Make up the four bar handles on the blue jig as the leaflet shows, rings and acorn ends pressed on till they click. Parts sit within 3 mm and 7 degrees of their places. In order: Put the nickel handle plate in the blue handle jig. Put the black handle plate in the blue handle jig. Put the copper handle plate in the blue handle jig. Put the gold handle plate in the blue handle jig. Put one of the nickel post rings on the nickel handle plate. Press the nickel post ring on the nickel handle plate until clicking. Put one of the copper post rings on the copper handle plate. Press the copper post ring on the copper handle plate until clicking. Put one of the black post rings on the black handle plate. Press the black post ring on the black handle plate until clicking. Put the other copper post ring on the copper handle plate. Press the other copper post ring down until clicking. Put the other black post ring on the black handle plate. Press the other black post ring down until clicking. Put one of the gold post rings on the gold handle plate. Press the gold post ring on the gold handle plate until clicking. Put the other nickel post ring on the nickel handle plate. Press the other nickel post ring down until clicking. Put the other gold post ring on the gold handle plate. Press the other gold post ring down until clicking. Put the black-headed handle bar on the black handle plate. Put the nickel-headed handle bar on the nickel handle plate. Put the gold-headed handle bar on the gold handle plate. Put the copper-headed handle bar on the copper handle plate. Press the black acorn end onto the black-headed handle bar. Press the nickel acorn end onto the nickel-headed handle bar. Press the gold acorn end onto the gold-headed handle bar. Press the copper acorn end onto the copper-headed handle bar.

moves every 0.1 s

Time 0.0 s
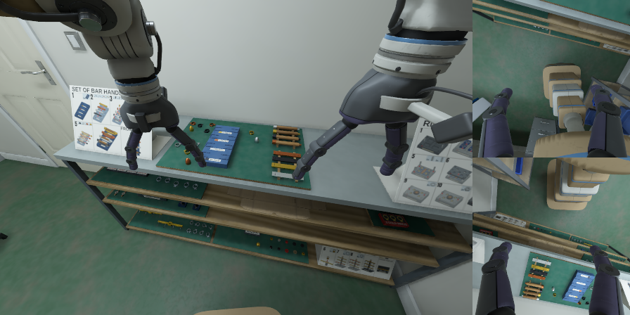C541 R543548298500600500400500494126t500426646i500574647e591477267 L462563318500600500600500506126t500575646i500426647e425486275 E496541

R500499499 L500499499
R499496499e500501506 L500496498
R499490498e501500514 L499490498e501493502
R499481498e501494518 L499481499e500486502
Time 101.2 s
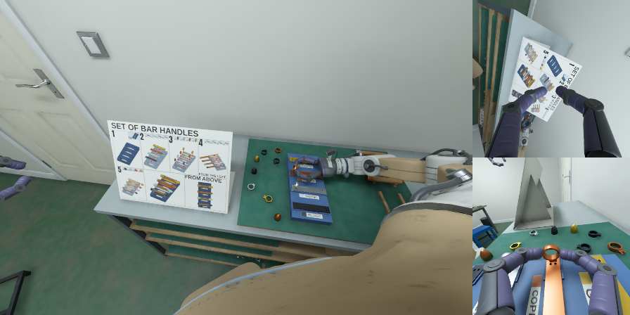C548 R557634354403522510514517598024t500480630i500520631e614571301 L390569301521567571466436569014t500516646i500485647e364524196 E474549

hold
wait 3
R501498499
hold
hold
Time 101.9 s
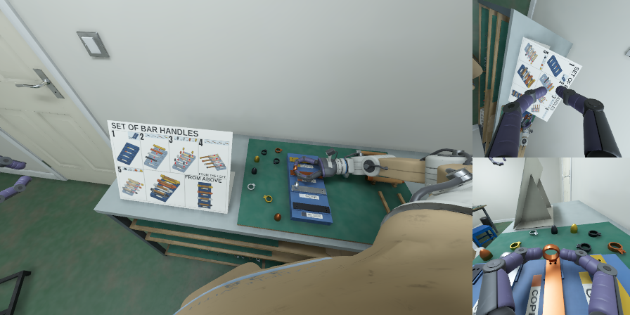C548 R557634354403522510514517598024t500479630i500520631e614571301 L390569301521567571466436569014t500516646i500485647e364524196 E474549

hold
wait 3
R500499498496500502500
R500501498492501503500
R499502499493501502500
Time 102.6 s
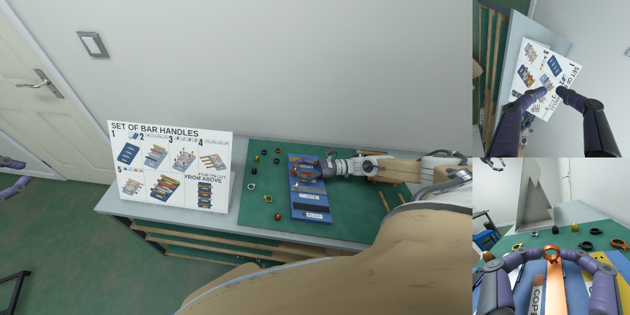C548 R557634353403520510514524596024t500479630i500520631e613572301 L390569301521567571466436569014t500516646i500485647e364524196 E474549

R499501500
R500501499
R500501498
R500500498
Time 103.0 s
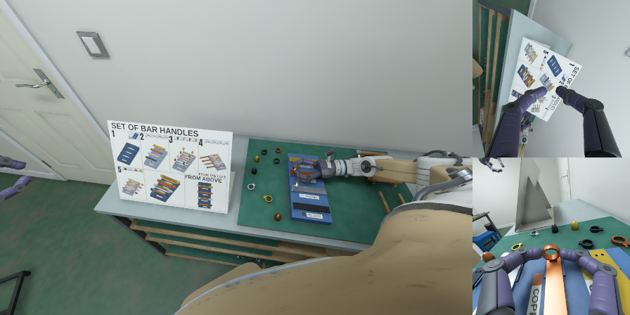C548 R557635354403520509514525596024t500479630i500520631e612573302 L390569301521567571466436569014t500516646i500485647e364524196 E474549

hold
R500499499
hold
hold
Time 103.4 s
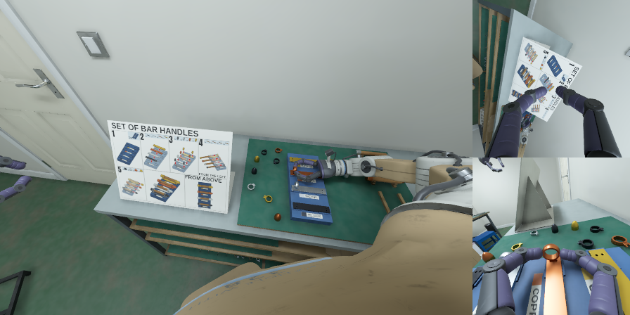C548 R557635354403520509514525596024t500479630i500520630e612574302 L390569301521567571466436569014t500516646i500485647e364524196 E474549

Rt500501500i500498499
Rt500501500i500500501
Rt500498500i500502500
R500498499t500497500i500503500
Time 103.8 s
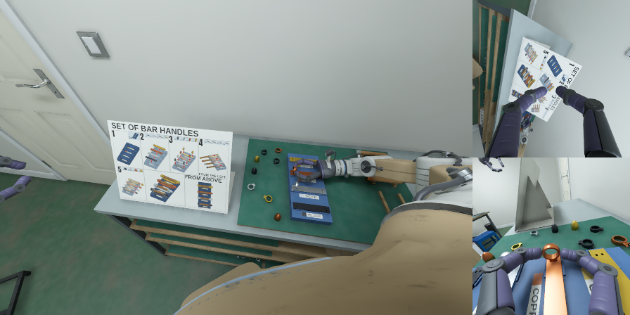C548 R557635354403521509514525596027t500478630i500521631e612574302 L390569301521567571466436569014t500516646i500485647e364524196 E474549

R500493499
R500487499503500500500i500502500
R497486499514500499500
R495487500524499497500t500507500i500495500
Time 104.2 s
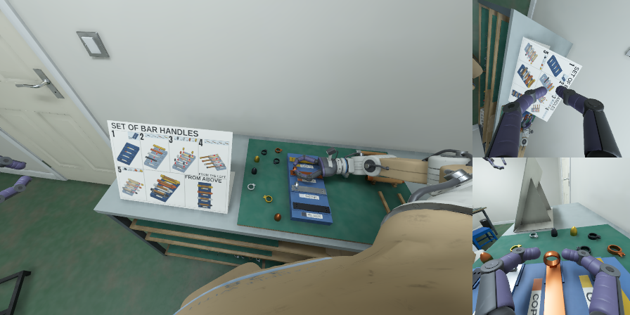C548 R556632354403520512514512598030t500476630i500523631e615571300 L390569301521567571466436569014t500516646i500485647e364524196 E474549

R496490500518499498500t500506500
R499494499507500499500t500505500i500495500
Rt500502500i500495500
R500499499t500502500i500495500
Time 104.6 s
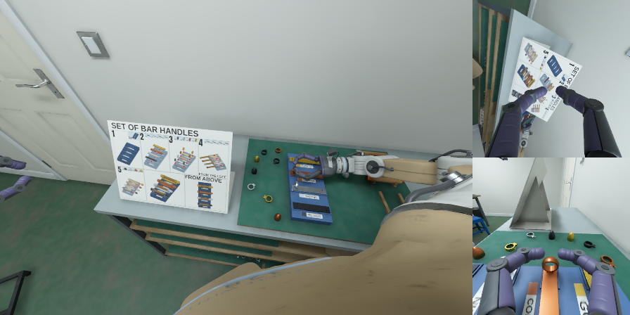C548 R555630354403521514514501599017t500483630i500516631e617569298 L390569301521567571466436569014t500516646i500485647e364524196 E474549

Rt500502500i500495500
R500500499t500503500i500495500
R500500499t500504500i500495500
R500501499t500504500i500495500
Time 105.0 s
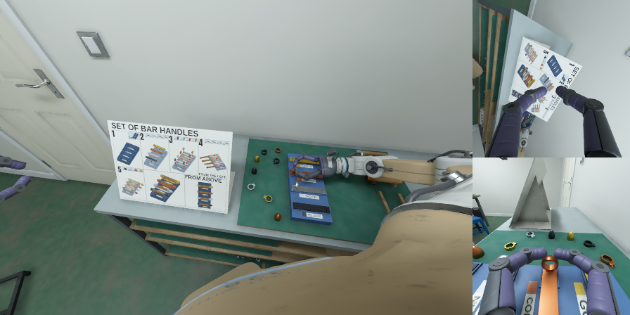C548 R555631354403521514514501599007t500487630i500511631e617570298 L390569301521567571466436569014t500516646i500485647e364524196 E474549

R500502499t500504500i500495500
R500503498t500504500i500495500
R501504498t500502497i500495496
R501505498500500500500t500509492i500484488
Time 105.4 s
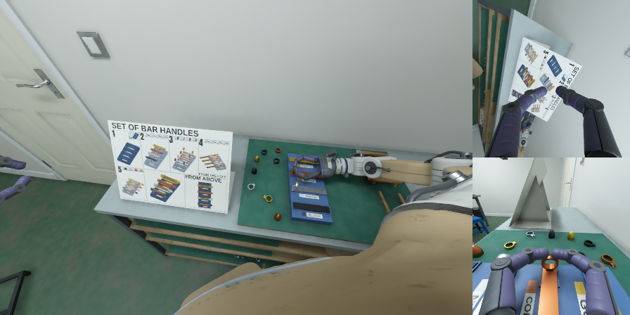C548 R555631354403520514514500599003t500488630i500508630e616571299 L390569301521567571466436569014t500516646i500485647e365524197 E474549

R501505498t500515488i500476480
Rt500516489i500476481
Rt500515491i500478484
hold
R503505499
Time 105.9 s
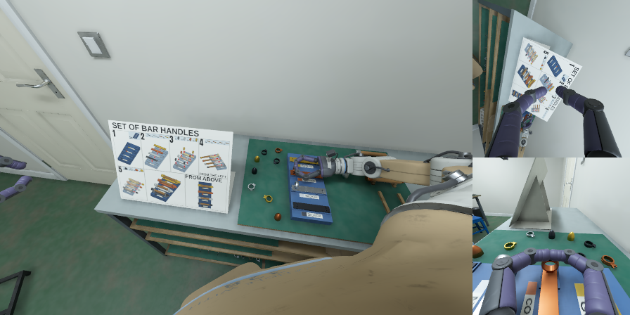C548 R555631355403520513514500599000t500492627i500503628e616571300 L390569301522567571466436569014t500516646i500485647e365524197 E474549

R502499499t500507495i500487490
R501494499t500495501i500505499
R501490499t500485503i500519503
R500486498t500494502i500511503
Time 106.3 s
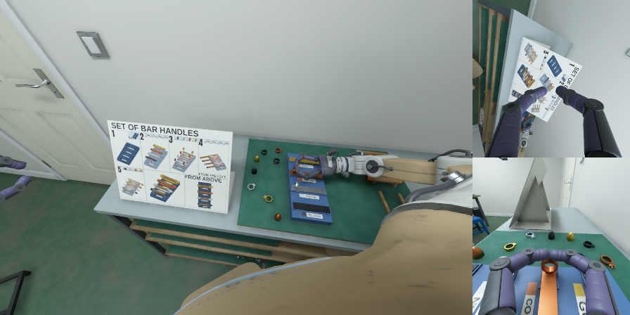C548 R555629354403521514514501599006t500486629i500509628e617569298 L390569301521567571466436570014t500516646i500485647e364523196 E474549

R498483499501501500500t500488502i500517503
R496482503501501498500t500491501
R492490508501502495500
R486499514502503491500t500497500
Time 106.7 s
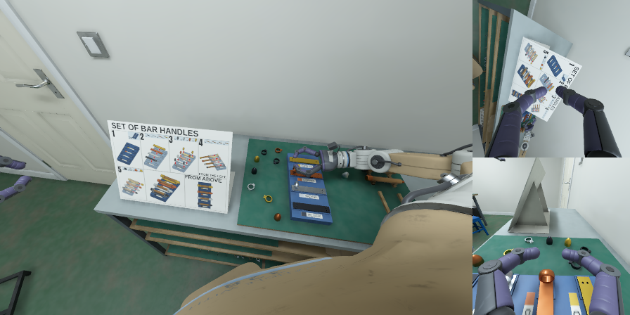C548 R553624356404524516516499599033t500474631i500524631e620564298 L390569301521567571466436569014t500516646i500485647e364524196 E474549

R479509519503503486500
R473515523504501481500
R467517525505496477500
R465516525507490473500
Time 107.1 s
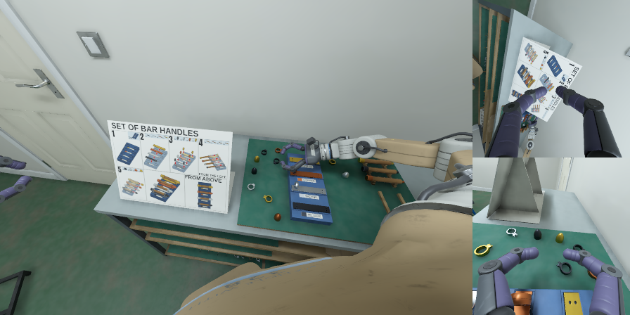C548 R543631366413545518515490598035t500473630i500525631e615564306 L390569301521567571466436569014t500516646i500485647e364524196 E474549

R466512525509484469500
R469507524510479466500
R472504525512474463500
R478504524514470461500
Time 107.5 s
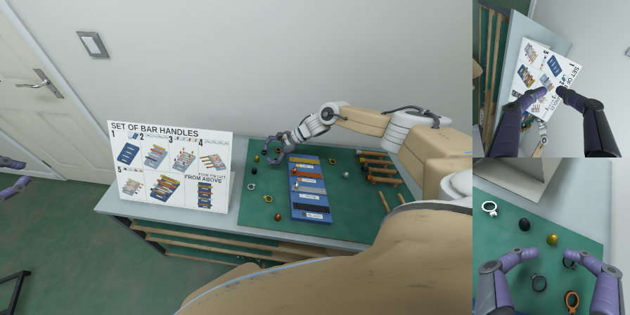C548 R530637376438578506478476595036t500473630i500525631e593560324 L390569301521567571466436569014t500516646i500485647e365523196 E474549

R489505521516468460500
R498505518517468460500
R505501514516471462500
R508498511514475466500
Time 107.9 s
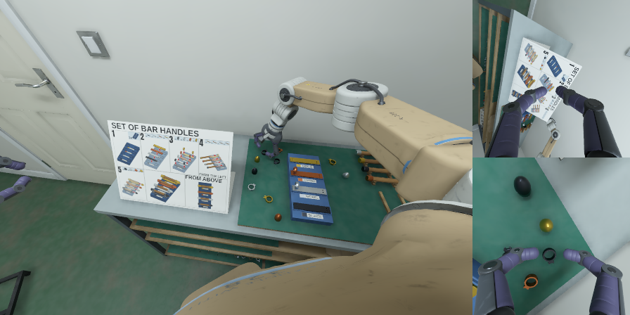C548 R530640384484598508429483568036t500473630i500526631e565551334 L390569300521567571466436569014t500516646i500485647e365524196 E474549

R508497508511481473500
R506500505508486480500
R503509502504493489500
R501516500
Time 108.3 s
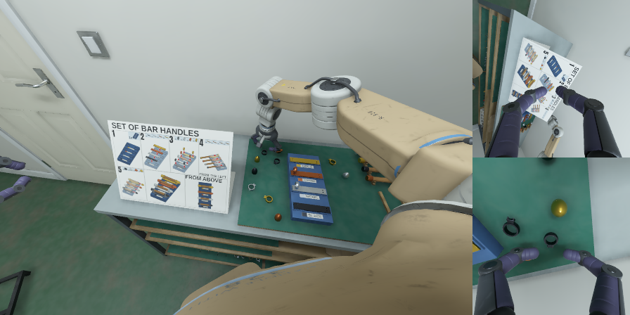C548 R533640388511598519413500550036t500473630i500526631e553550333 L390569300521567571466436569014t500516646i500485647e365524196 E474549

R500512498
hold
R501500497
hold
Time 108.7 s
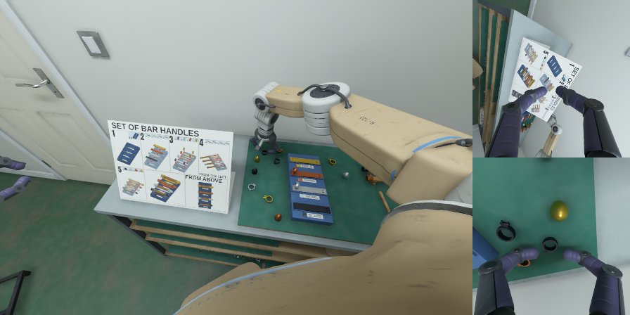C548 R533644388511597519413500550036t500473630i500526631e550552332 L390569300521567571466436569014t500516646i500485647e365524196 E474549

hold
hold
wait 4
R503499497
hold
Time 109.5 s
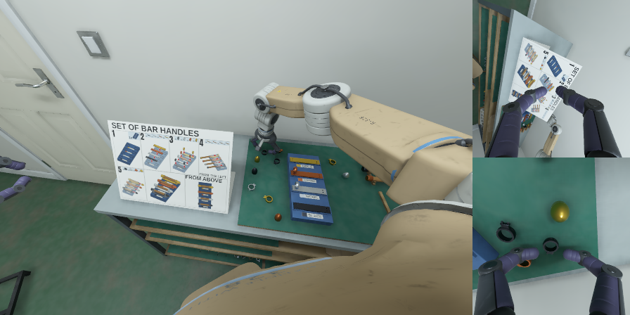C548 R533644388511597519413500550036t500473630i500526631e551553332 L390569300522567571466436569014t500516646i500485647e365524196 E474549

hold
hold
R503503498500504500500
R504507497500508500500
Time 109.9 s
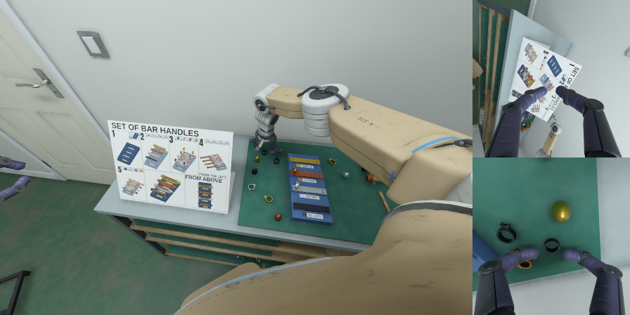C548 R534645388512598519415500553036t500473630i500526631e550553332 L390569300521567571466436569014t500516646i500485647e365524196 E474549

R503509497
R502508498t500508500i500495500e483510494
R502506498500501500500e486507494
R502503498i500495500
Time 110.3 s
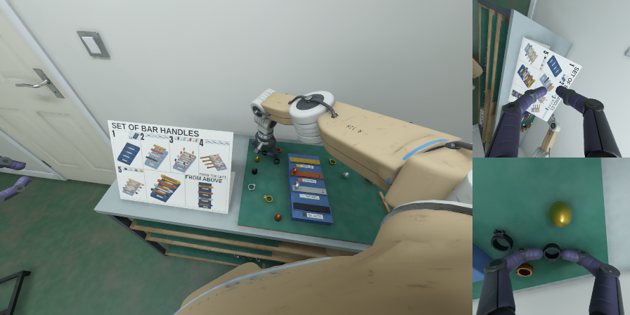C548 R534649388513598518418500557026t500480630i500523631e545557330 L390569300521567571466436569014t500516646i500485647e365524196 E474549

Rt500497500i500499500
Rt500499499i500497499
Rt500501498i500494497
Rt500503498i500492497
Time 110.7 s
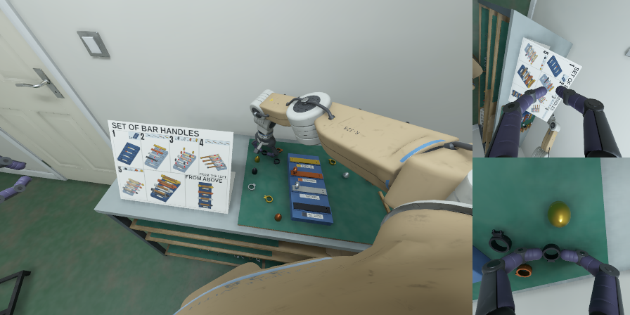C548 R534649388513598518418500557025t500479629i500521629e543557330 L390569301522567571466436569014t500516646i500485647e365524196 E474549

Ri500493498
Rt500504500
hold
R502496496t500504499
R502492496
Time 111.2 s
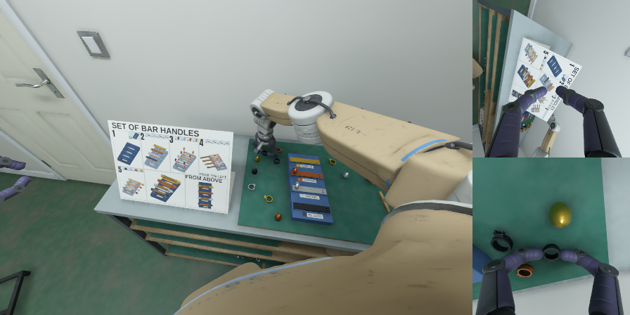C548 R534648388513598518418500557024t500479629i500520630e544557330 L390569300522567571466436569014t500516646i500485647e365524196 E474549

R503483496t500503499
R503474495501502503500t500502500i500496500
R504468494501506510500t500501500i500497500
R505465492502509517500
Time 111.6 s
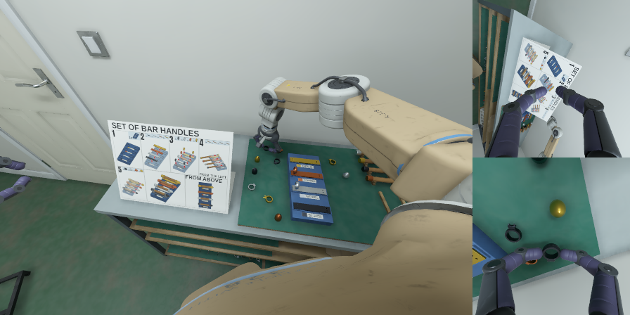C548 R535638386505598519421492561025t500479630i500521631e559549334 L390569300522567571466436569014t500516646i500485647e365524195 E474549

R507461485501513524500t500502499i500495498
R510459475499517530500t500503499
R515469459497519535500t500504498i500494497
R519484445494520538500i500493497
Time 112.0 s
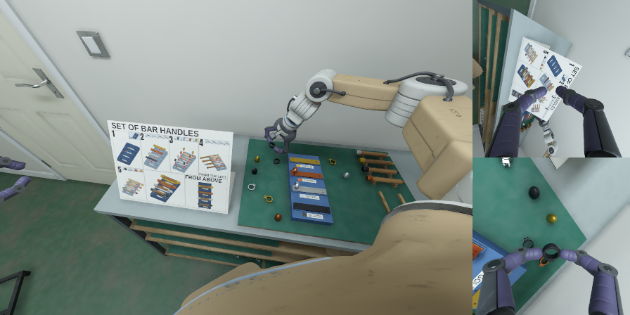C548 R538625374469593522448464577024t500479630i500520630e594546327 L390569300522567571466436569014t500516646i500485647e365524195 E474549

R520494436491519539500t500505498
R519498435488518540500i500493497
R518500435485515540500i500492497
R518500437483513539500
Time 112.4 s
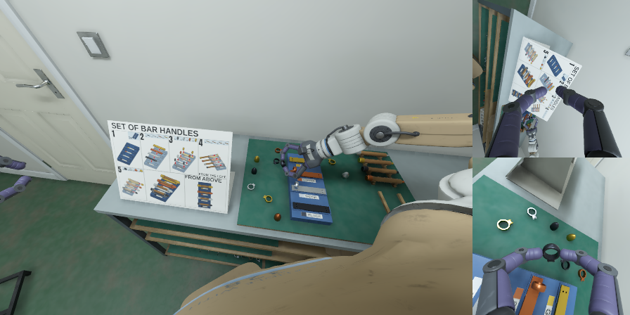C548 R543624348431569520490463592024t500479630i500520630e622543303 L390569301522567571466436569014t500516646i500485647e364524196 E474549

R519501437481511539500
R518501441481509537500
R517505448483505532500
R513509457485502526500
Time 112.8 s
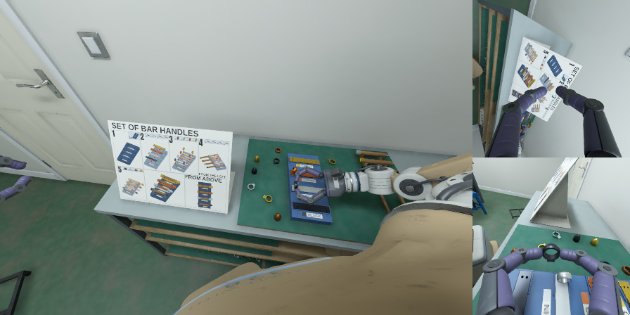C548 R550625326408535516513490599024t500479630i500520630e626543297 L390569301522567571466436569014t500516646i500485647e364524197 E474549

R510515467489501519500e487542509
R506519477494500512500
R502519485497499506500
R501518490
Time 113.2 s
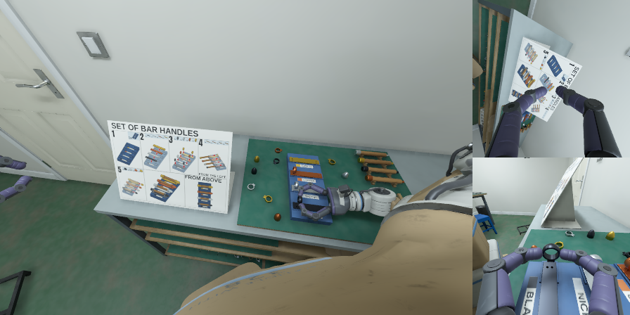C548 R552632318403523513514501599024t500479630i500520630e622558299 L390569301521567571466436570014t500516646i500485647e364524196 E474549

R500510496i500493497
Rt500503499i500496499
R500499499501501500500t500502499i500497499
R500499499
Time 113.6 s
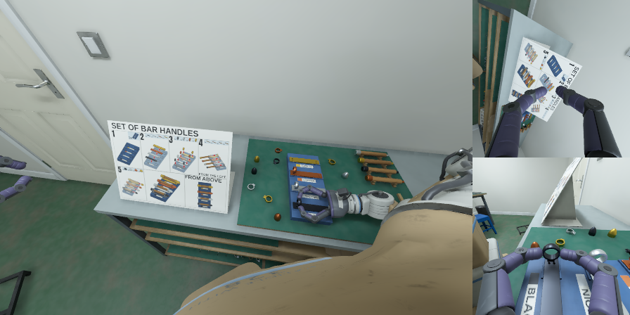C548 R552634318404522514514500599025t500479630i500521631e621562299 L390569301521567571466436569014t500516646i500485647e364524196 E474549

hold
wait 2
R499499499
R499499500
R499499500
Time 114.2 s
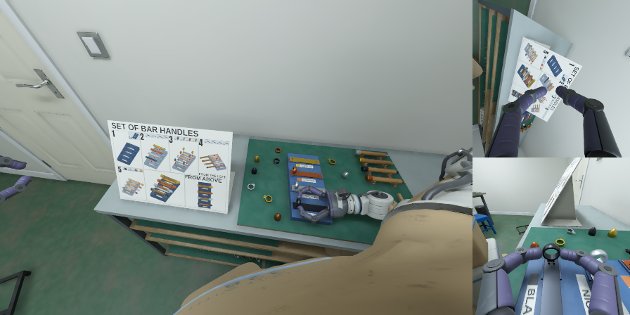C548 R551634318404522514515500599025t500479630i500521631e620562299 L390569301521567571466436569014t500516646i500485647e364524197 E474549

hold
hold
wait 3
R501500499500500501500
R501501500500500502500
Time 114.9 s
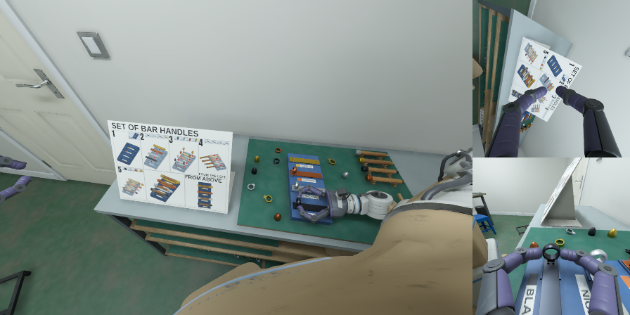C548 R552634318403521514514500599025t500479630i500521631e620563299 L390569301521567571466436569014t500516646i500485647e364524197 E474549

R501502499500501502500
R500502499
R500502499
R500502499
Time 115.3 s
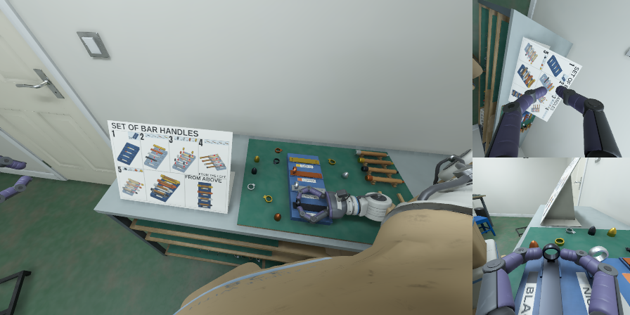C548 R552636318403520515515500599025t500479630i500521631e619565298 L390569301521567571466436569014t500516646i500485647e364524197 E474549

hold
hold
hold
Rt500501500i500498499
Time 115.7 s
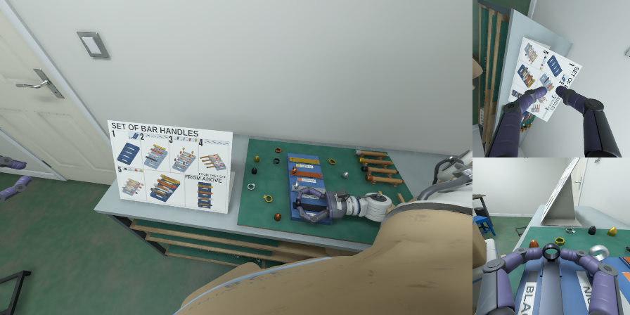C548 R552636318403520515515500599025t500479630i500521631e619566298 L390569301521567571466436569014t500516646i500485647e364524197 E474549

Rt500499500i500499500
Rt500498500i500502500
R500498499t500497500i500503500
R500493500t500498500
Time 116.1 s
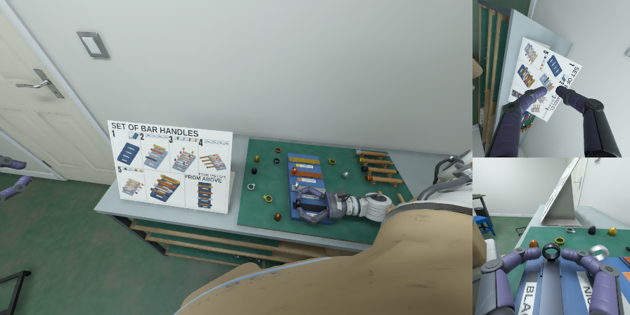C548 R552636318403520515515501599030t500476630i500523631e619566298 L390569301521567571466436569014t500516646i500485647e364524197 E474549

R500488500
R497486500500499500500
R495487501t500506500i500495500
R496489501
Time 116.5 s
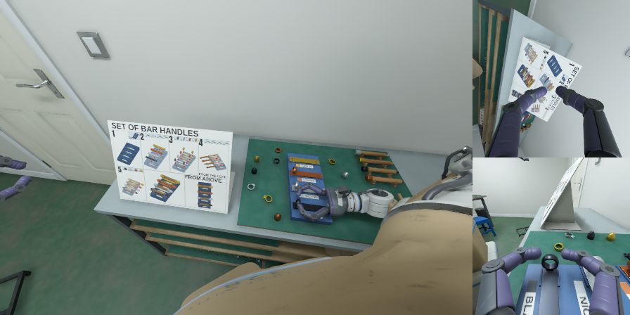C548 R550631319403520514515501599026t500479630i500521631e621561299 L390569301521567571466436569014t500516646i500485647e364524197 E474549

Rt500505500i500495500
Ri500495500
Rt500502500i500495500
Rt500502500i500495500
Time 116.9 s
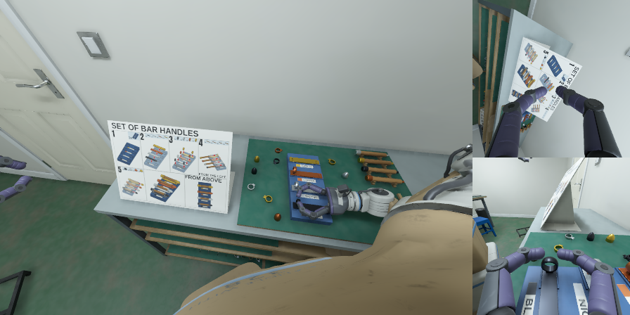C548 R550630319403520514515501599016t500483630i500515631e621559299 L390569301521567571466436569014t500516646i500485647e364524196 E474549

R500500499t500503500i500495500
R500501499t500504500i500495500
R500501499t500504500i500495500
R500502499t500504500i500495500
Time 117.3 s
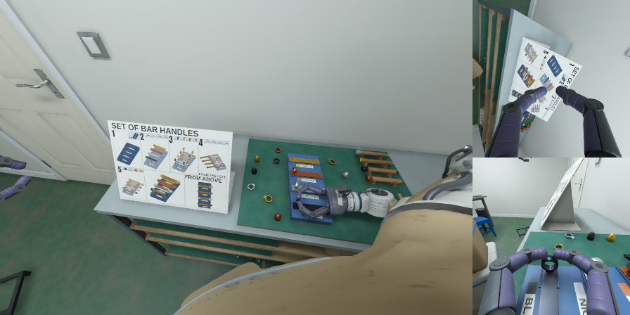C548 R550631319403520514515501599006t500487630i500510631e621560299 L390569301521567571466436569014t500516646i500485647e364524196 E474549

R501504499t500504500i500495500
R501505499t500499499i500499499
R502505499t500506495i500489492
R502505499t500513490i500480484
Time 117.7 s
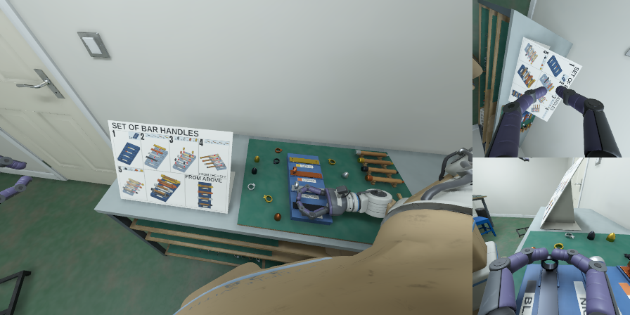C548 R551632319403520514514500599002t500488629i500507629e621562299 L390569301522567571466436569014t500516646i500485647e365524197 E474549

Rt500517487i500474479
Rt500516489i500476481
Rt500515491i500479484
R504505498t500514492i500479485
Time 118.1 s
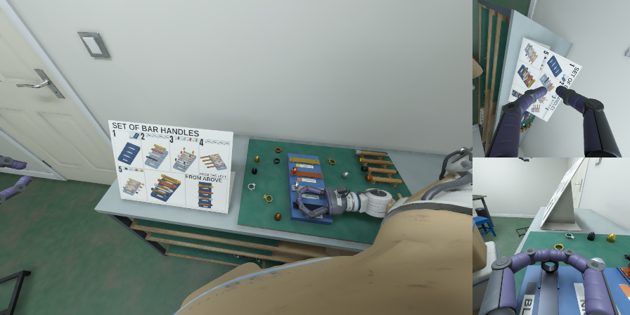C548 R550631319403520514514500599000t500492627i500504627e621562299 L390569301522567571466436569014t500516646i500485647e365524197 E474549

R503499499t500507495i500487491
R502494499t500494501i500505500
R501490499t500485503i500518503
R500486499t500494503i500511504
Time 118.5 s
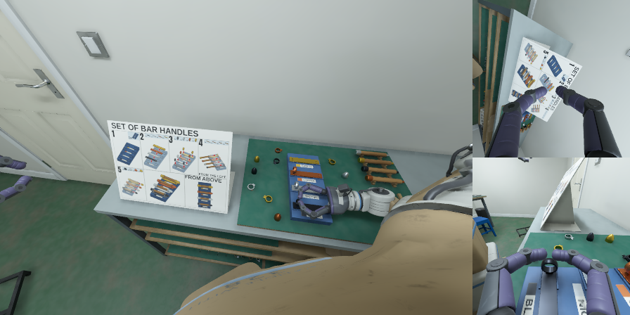C548 R550629319403521514515501599013t500483629i500512629e622558299 L390569301521567571466436569014t500516646i500485647e364524196 E474549

R500481498t500488502i500517503
R500478499
R500485499
hold
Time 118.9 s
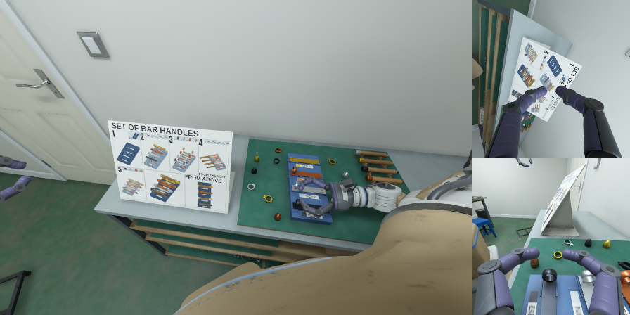C548 R550623319403520514515500599034t500474630i500525631e625552298 L390569301521567571466436569014t500516646i500485647e364524197 E474549

hold
hold
hold
B503504510
B509510528
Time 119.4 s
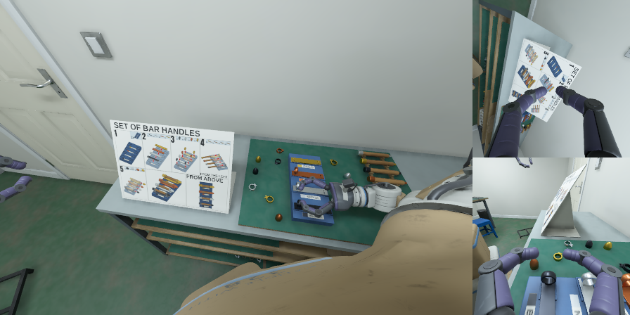C548 R550623319403520514515501599035t500474630i500525631e625552296 L390569301521567571467436569014t500516646i500485647e364524198 E474549

B513516545
B516519554
B516518553
B513516546
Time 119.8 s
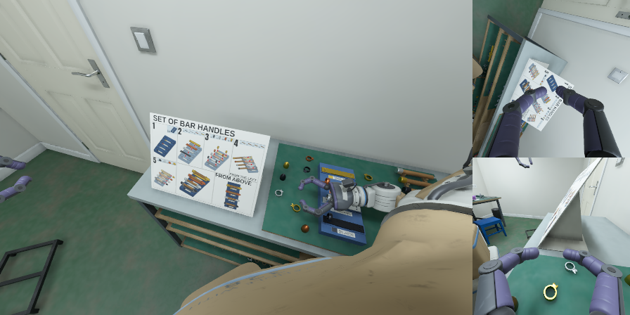C548 R550623319403520514515501599035t500474630i500525631e627552295 L390569301522567571466437570014t500516646i500485647e366524198 E474549

R502499498 B508510529
hold
hold
hold
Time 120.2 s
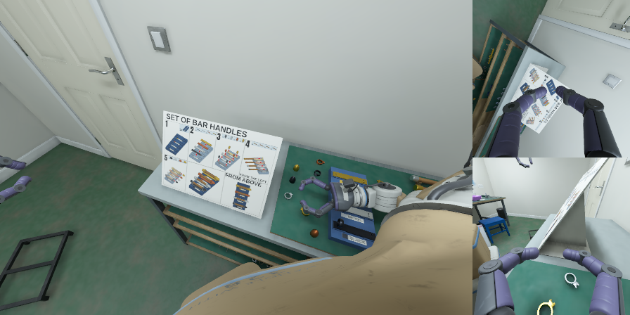C548 R550623319403520514515501599035t500474630i500525631e624552298 L390569301521566572466436569014t500516646i500485647e364524196 E474549

hold
hold
hold
hold
hold
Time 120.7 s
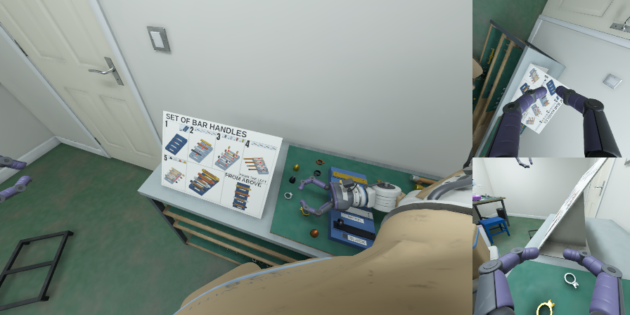C548 R550623319403520514515501599035t500474630i500525631e625552298 L390569301521567571466436569014t500516646i500485647e365524196 E474549

R506501506500500498500
R512503514500500494500
R517505522501500486500
R521507527501500477500
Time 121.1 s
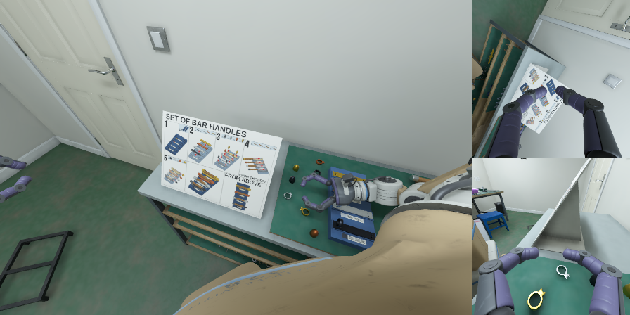C548 R554624324405529514515499599035t500474630i500525631e625548297 L390569301521567571466436569014t500516646i500485647e364524196 E474549

R525508532500499469500
R530509538499498462500
R534511543499497457500
R537513546499497454500
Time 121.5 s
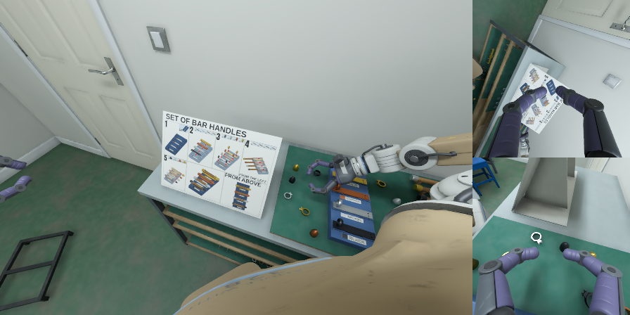C548 R567630340430571513510492599035t500474630i500525631e628537295 L390569301521567571466436569014t500516646i500485647e364524197 E474549

R538513548498496453500
R538514549496496453500
R532513545495496456500
R528513540495495459500
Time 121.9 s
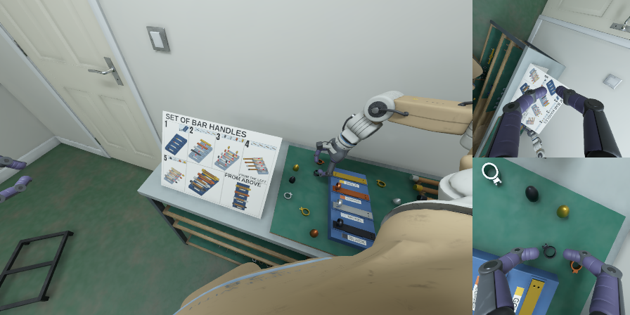C548 R584637360484598507500493600035t500474630i500525631e616547311 L390569301521567571466436569014t500516646i500485647e364524196 E474549

R521510532495496466500e439514548
R516509523496497474500e444503539
R513508518499498483500e458502526
R511510514e472506515
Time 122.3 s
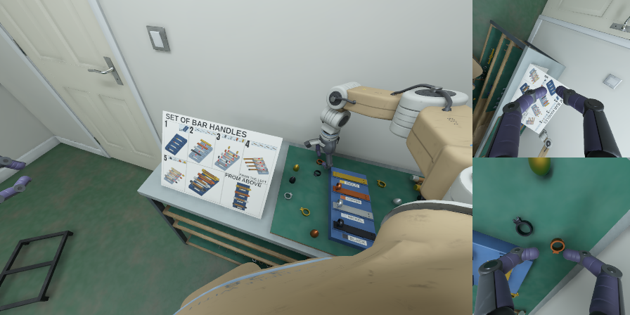C548 R593641371520598501493500600035t500474630i500525631e596551325 L390569300521567571466436569014t500516646i500485647e365524196 E474549

R506508507501500497500
R502504502
hold
R500499499500500499500
